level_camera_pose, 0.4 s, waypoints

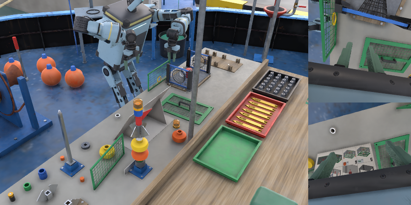R -151 951 1798, 0 100 0, 59 0 81, 110. L 134 1036 2047, 0 100 0, 80 0 -60, 33. Base. Camera 1300, 0 58 82, 100 0 0
R462738700500600500559500581110 L533759762500600500580500440033 B500500500

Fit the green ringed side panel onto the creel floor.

R462738699 L510778781500600500580500441033
